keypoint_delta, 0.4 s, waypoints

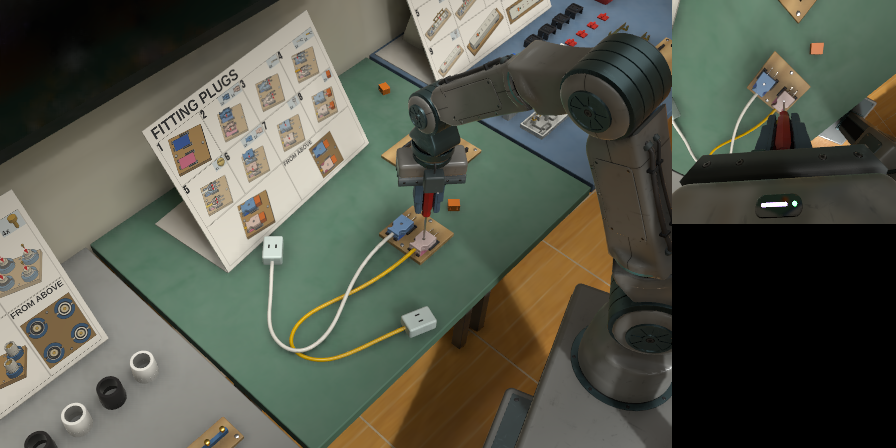R 132 1054 942, -1 100 0, 100 1 5, 20. Base. Camera 1932, -2 76 65, 100 2 0

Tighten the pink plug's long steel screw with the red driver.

R499501500521500530482500470
